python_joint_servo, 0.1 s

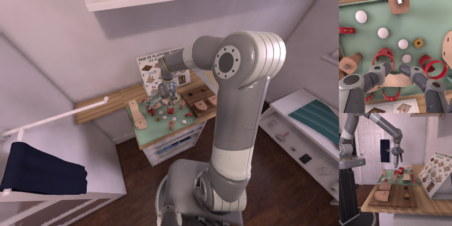R joints -10 27 23 102 -27 64 -95, 517 261 136, -5 2 -100, -41 91 4, 13, tips 0 -20 176, 30 125 157, 0 17 178, -30 125 157. Torso joints 814. Camera 11 168 757, 57 9 -82, 15 -99 0
arm.servo_j([-0.169, 0.463, 0.409, 1.789, -0.468, 1.125, -1.659])
arm.gripper.move(0.013)
arm.move_thumb(0.000, -0.020, 0.176)
arm.move_index(0.030, 0.125, 0.157)
arm.move_middle(0.000, 0.017, 0.178)
arm.move_ring(-0.030, 0.125, 0.157)
torso.move(0.814)

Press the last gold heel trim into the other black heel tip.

arm.servo_j([-0.180, 0.498, 0.494, 1.862, -0.497, 1.018, -1.857])
arm.move_ring(-0.030, 0.124, 0.157)
